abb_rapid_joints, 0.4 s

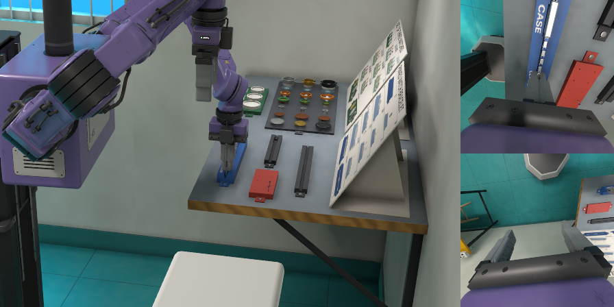R joints 138 46 83 103 76 140 -172, 387 -173 391, 0 0 -100, 0 100 0, 94. L joints 138 46 24 126 -60 -61 -22, 402 240 39, 0 0 -100, 100 -8 0, 4. Torso joints 715. Base. Camera 530 -1562 868, -6 91 -40, 100 8 3
T_ROB_R: MoveAbsJ [138.0,46.3,83.4,103.2,75.6,140.3,-172.3], vmax, fine, tool0;
T_ROB_R: g_MoveTo 94.0;
T_ROB_L: MoveAbsJ [138.3,46.2,24.1,126.0,-59.7,-60.7,-21.9], vmax, fine, tool0;
T_ROB_L: g_MoveTo 3.7;
Set_torso [714.8];
Set_base [0.0,0.0,0.0];

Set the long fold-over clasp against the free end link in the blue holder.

T_ROB_R: MoveAbsJ [138.0,46.2,83.4,103.1,75.6,140.4,-172.4], vmax, fine, tool0;
T_ROB_L: MoveAbsJ [138.4,46.6,23.7,125.8,-59.8,-60.8,-22.4], vmax, fine, tool0;
T_ROB_L: g_MoveTo 0.0;
